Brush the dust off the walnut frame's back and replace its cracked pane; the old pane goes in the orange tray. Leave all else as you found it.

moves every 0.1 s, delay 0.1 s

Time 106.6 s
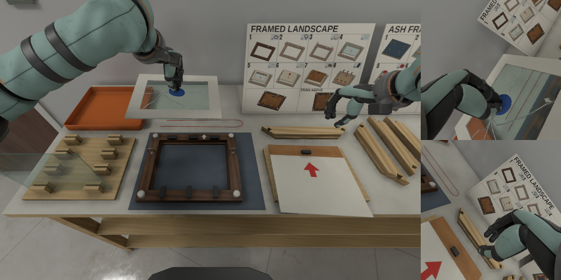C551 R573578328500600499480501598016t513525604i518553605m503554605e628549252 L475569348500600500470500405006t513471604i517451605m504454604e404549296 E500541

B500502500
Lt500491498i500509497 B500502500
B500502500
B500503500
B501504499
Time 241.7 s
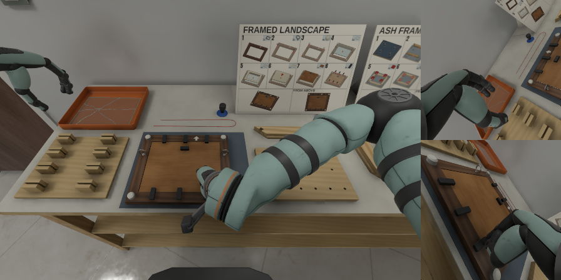C551 R495612297500600501466499594000t518537567i515538604m505537562e571553304 L418559324500600500470500405044t512489604i518432605m503432605e370523241 E500541

R501494498i499503501
R501490498i499503501
Ri500501500
R501496498
hold
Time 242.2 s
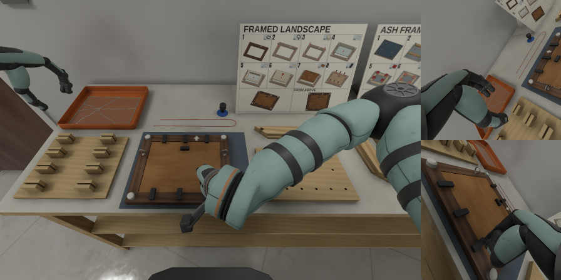C551 R496609296500600500466500594000t518537567i514541605m505537562e571551303 L418559324500600500470500405044t512489604i518432605m503432605e370523241 E500541

Ri500499500
R503495508i500498500
R507488523i500499500
R512484536
R515484544i500501500
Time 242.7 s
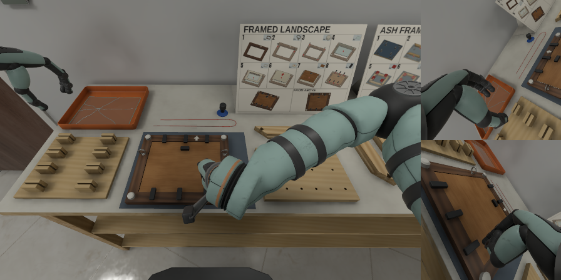C551 R497607301501600500466501594000t518537567i515539604m505537562e575549302 L418559324500600500470500405044t512489604i518432605m503432605e370523241 E500541

R522484544
R533482538501501500500
R544481526501503500500
R552481514501503500500i500501500
R556481507500503500500
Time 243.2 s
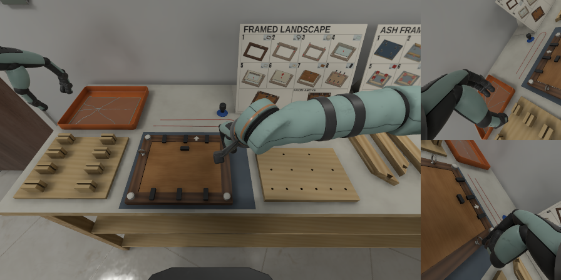C551 R512598322501600500468501595000t518537567i515538604m505537562e594544295 L418559324500600500470500405044t512489604i518432605m503432605e370523240 E500541

R557481504500504500500i500501500
R557482504500504500500i500501500
R556482505500503500500
R556481505500503500500i500501500
R556481505500504500500
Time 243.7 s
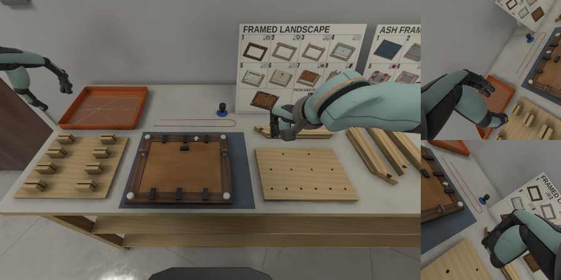C551 R542588326500600500474500596000t518537567i515538604m505537562e617537273 L418559324500600500470500405044t512489604i518432605m503432605e369523241 E500541

R553482505499504499500i499500500
R549483504499503499500
R540487503500502500500i500501501
R528490502500502500500i500502501
R517493501
